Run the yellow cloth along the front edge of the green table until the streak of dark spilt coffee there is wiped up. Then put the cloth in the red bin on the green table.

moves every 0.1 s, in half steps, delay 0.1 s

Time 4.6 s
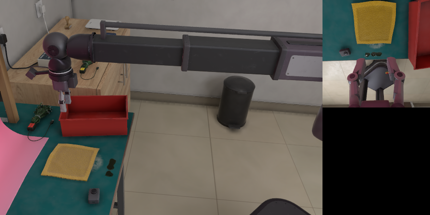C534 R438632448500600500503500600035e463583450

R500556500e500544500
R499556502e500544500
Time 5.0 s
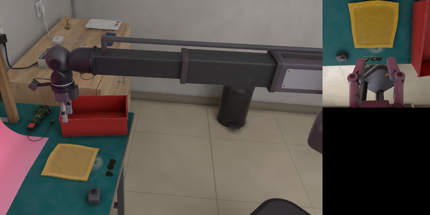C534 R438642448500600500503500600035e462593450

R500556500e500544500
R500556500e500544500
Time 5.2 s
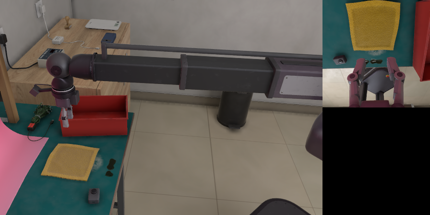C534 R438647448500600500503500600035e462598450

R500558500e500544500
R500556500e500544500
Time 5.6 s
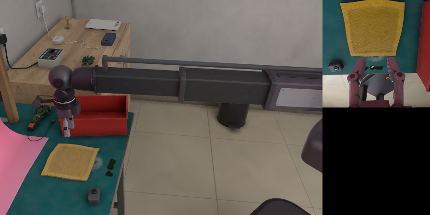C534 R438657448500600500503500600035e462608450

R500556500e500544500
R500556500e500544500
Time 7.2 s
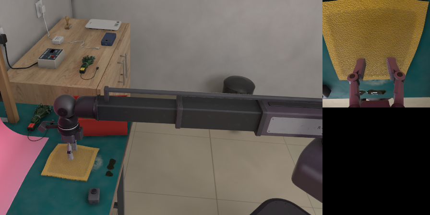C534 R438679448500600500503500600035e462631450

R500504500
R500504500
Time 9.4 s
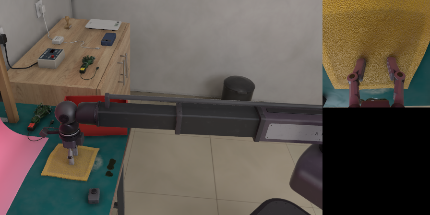C534 R438685448500600500503500600035e463637450

R503500499500500500490
R503500499499500497490
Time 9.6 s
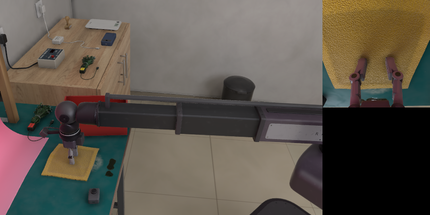C534 R438685448499600500503500600026e463637450

R501502498499500497490
R501502498500500500490
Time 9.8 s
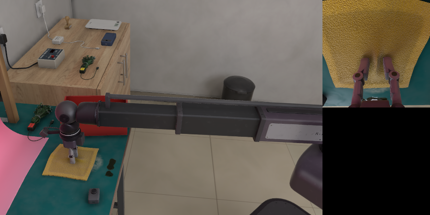C534 R438685448500600500503500600017e463636450

R503502499500500500491
R503502499500500500493
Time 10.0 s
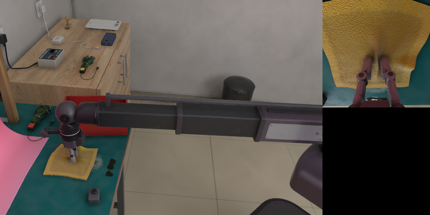C534 R439685448500600500503500600009e463637450

R503502499500500500495
R505502498
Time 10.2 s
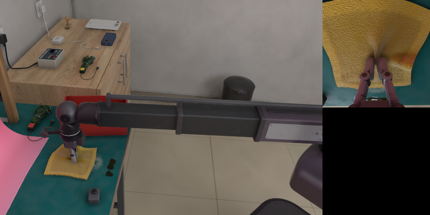C534 R439685448499600500503500600004e464637450

R519502488
R538502478
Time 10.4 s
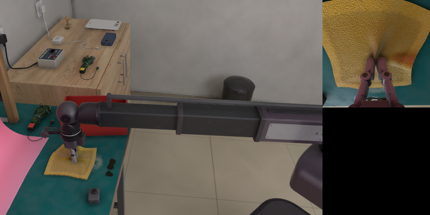C534 R440685447499600500503500600004e465637449

R552502470
R557502468499500497490
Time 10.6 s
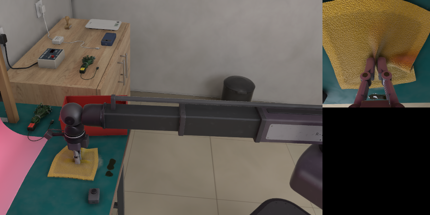C534 R445685444499600500503500600004e470637446

R557502466
R557502466
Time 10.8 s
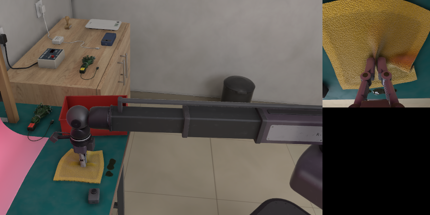C534 R451685441499600500503500600004e476637443

R559502466
R559502466
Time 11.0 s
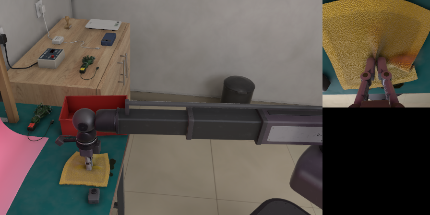C534 R457685437499600500503500600004e482637440

R557502468
R553502471
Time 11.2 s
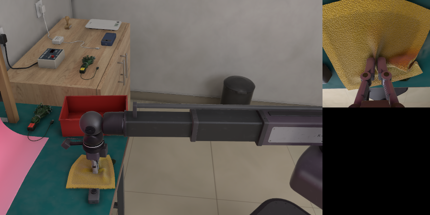C534 R463685434499600500503500600004e487637438

R546502481
R536502494
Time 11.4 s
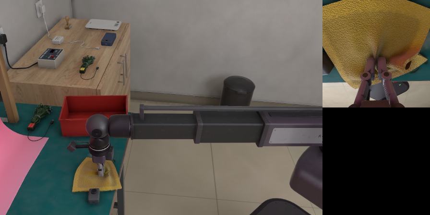C534 R468685432499600500503500600004e492637436

R526502516
R517502536501500498500
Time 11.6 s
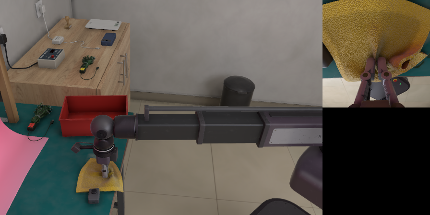C534 R470685433499600499503501600004e495637437

R507502556
R504502565
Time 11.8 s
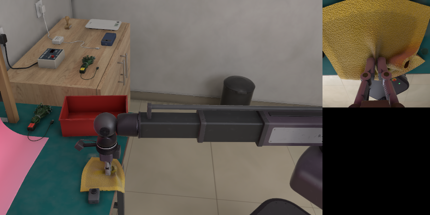C534 R471685438500600499503501600004e496637441

R502502569
R500502570
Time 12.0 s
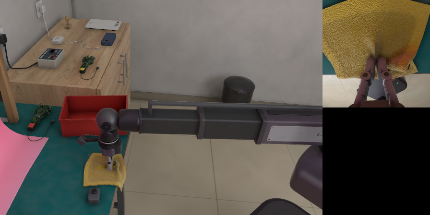C534 R472685444500600499503501600004e496637447

R499502566
R498502559
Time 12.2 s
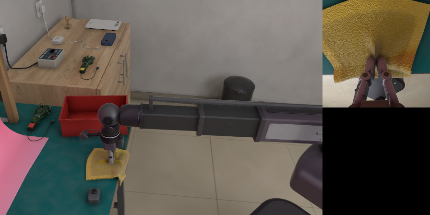C534 R472685451500600499503501600004e496637453

R487502546
R476502532
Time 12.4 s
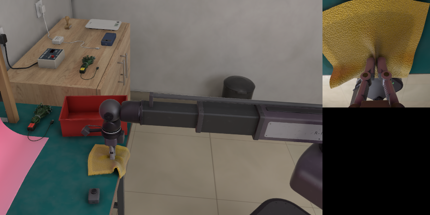C534 R471685456500600499503501600004e495637457

R468502518
R464502510
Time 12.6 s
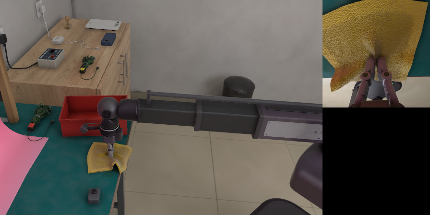C534 R468685457500600500503500600004e492637458

R473502505
hold
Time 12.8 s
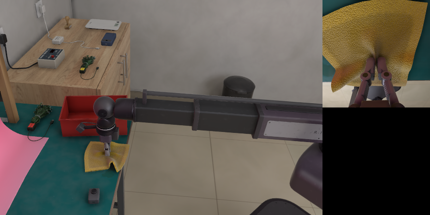C534 R466685458501600500503500600004e490637458

hold
hold
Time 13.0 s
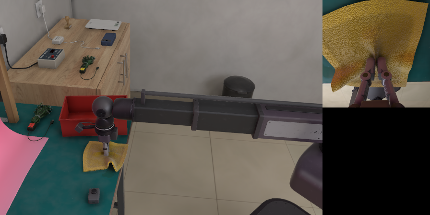C534 R465685458500600500503500600004e490637458

R496500500
R496492500e497488501
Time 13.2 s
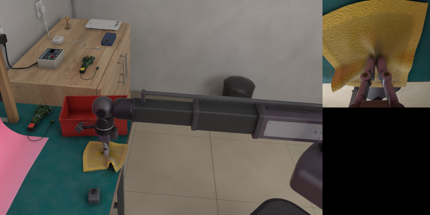C534 R465685458500600500503500600004e490636458

R495478502e497476501
R497464501e497464501
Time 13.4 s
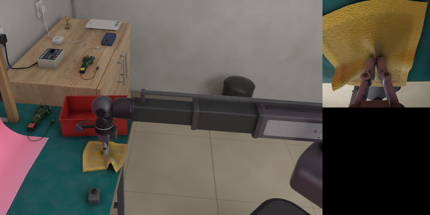C534 R465683458500600500503500600004e489634458

R500452500e500458500
R500446500e500456500
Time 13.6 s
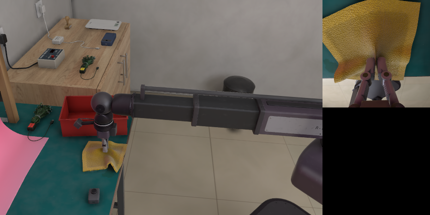C534 R465678458500600500503500600004e489630458

R499442502e500456500
R501442503e500456500
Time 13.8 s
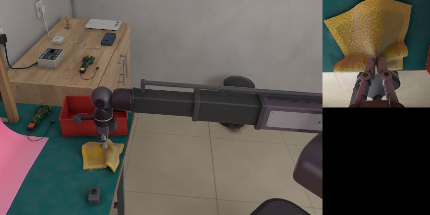C534 R465673458500600500503500600004e489625459

R502440501e500456500
R500442500e500456500
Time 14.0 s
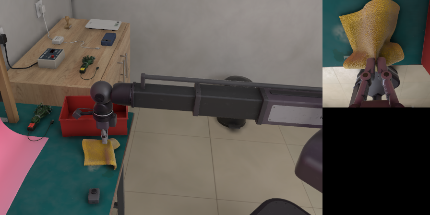C534 R465668458500600500503500600004e490620459

R500444500e498456499
R500442500e500456500
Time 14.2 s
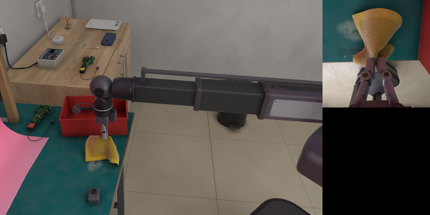C534 R465663458500600500503500600004e489615459

R500444500e500456500
R500444500e500456500
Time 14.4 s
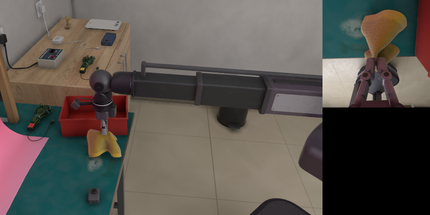C534 R465658458500600500503500600004e490610459

R500442500e500456500
R500444500e500456500
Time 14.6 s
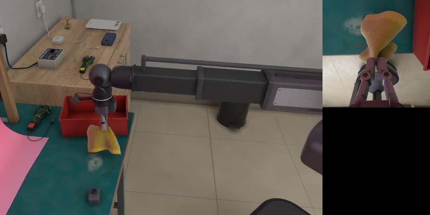C534 R465653458500600500503500600004e490605459

R500444500e500456500
R500446500e500456500
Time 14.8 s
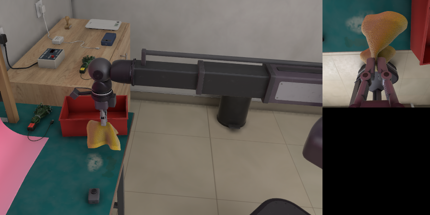C534 R465648458500600500503500600004e490600459

R500452500e500456500
R500462500e500464500
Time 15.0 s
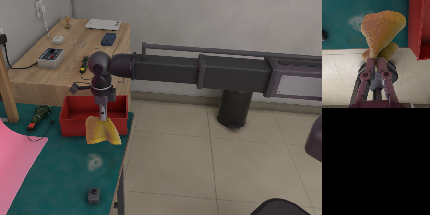C534 R465643458500600500503500600004e490595459

R500480500e500480500
hold
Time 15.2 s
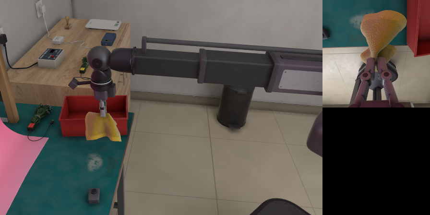C534 R465641458500600500503500600004e490592458

hold
hold
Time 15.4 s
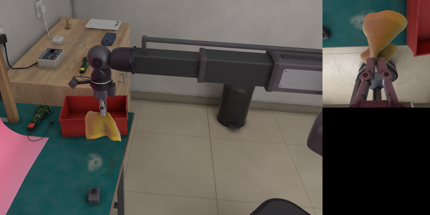C534 R465641458500600500503500600004e490592458

hold
hold
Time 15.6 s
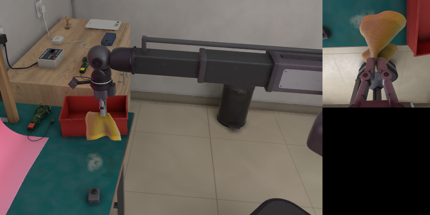C534 R465641458500600500503500600004e490592458

hold
hold
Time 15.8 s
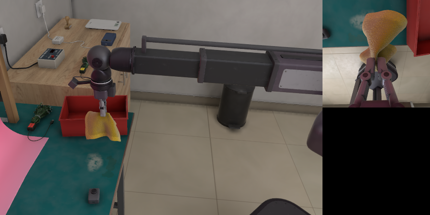C534 R465641458500600500503500600004e490592458

hold
hold
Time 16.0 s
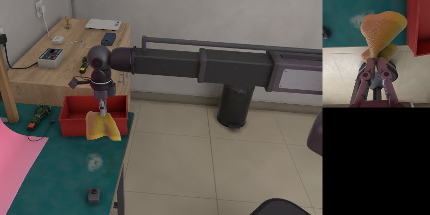C534 R465641458500600500503500600004e490592458

hold
hold
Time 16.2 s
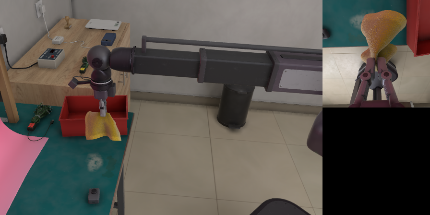C534 R465641458500600500503500600004e490592458

hold
hold
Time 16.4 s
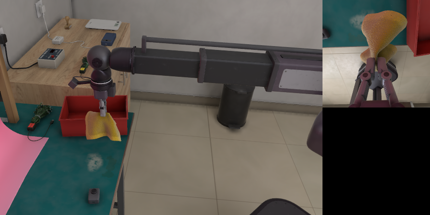C534 R465641458500600500503500600004e490592458

hold
hold
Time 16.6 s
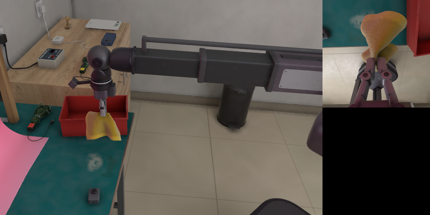C534 R465641458500600500503500600004e490592458

hold
hold
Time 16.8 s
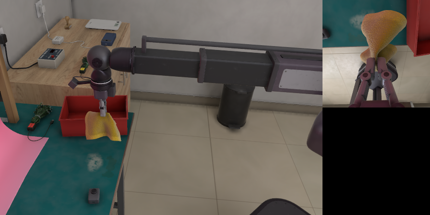C534 R465641458500600500503500600004e490592458

hold
hold
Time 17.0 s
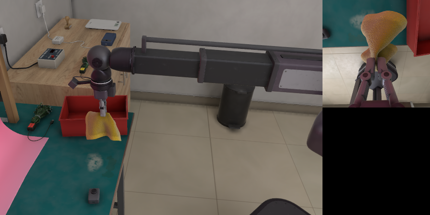C534 R465641458500600500503500600004e490592458

R493498519
R485498539
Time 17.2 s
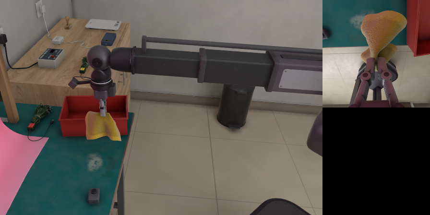C534 R464641459500600500503500600004e489592460

R475500561
R470500576
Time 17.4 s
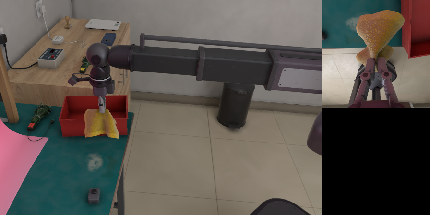C534 R462641465500600500503500600004e487592465

R466500586
R465500589
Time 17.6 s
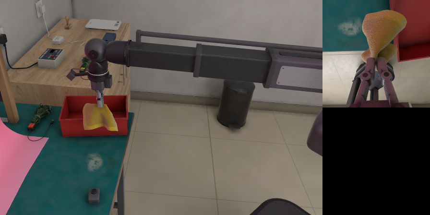C534 R458641475500600500503500600004e483592474

R464500591
R465500589
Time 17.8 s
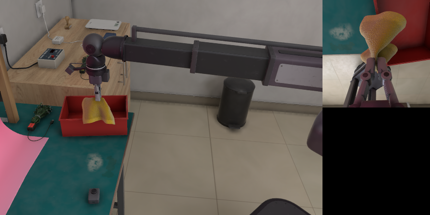C534 R454641485500600500503500600004e479592483

R467500584
R470500574
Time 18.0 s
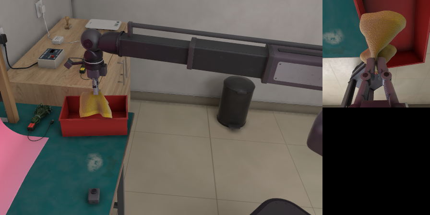C534 R451641494500600500503500600004e475592491

R479500556
R486500538
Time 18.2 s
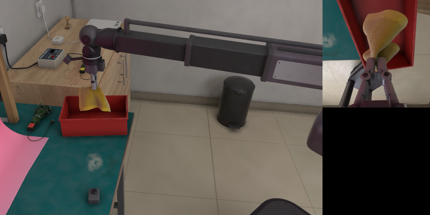C534 R448641501500600500503500600004e472592497

R493500519
hold
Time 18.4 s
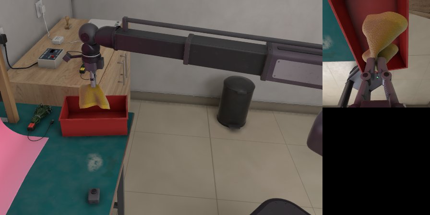C534 R447641503500600500503500600004e472592499

hold
hold
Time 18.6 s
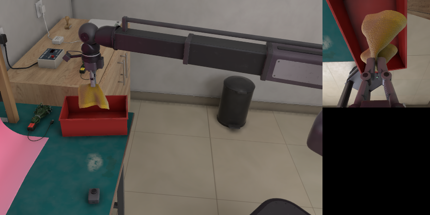C534 R447641503500600500503500600004e472592499

hold
hold
